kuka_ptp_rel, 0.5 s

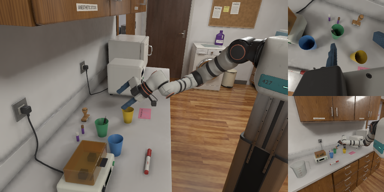R joints -5 46 106 9 -68 29, 465 -467 177, 56 -46 -69, -31 -89 34, 96. Torso joints 922. Camera 883 182 600, -58 -70 -43, -78 62 5

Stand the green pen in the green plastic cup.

END
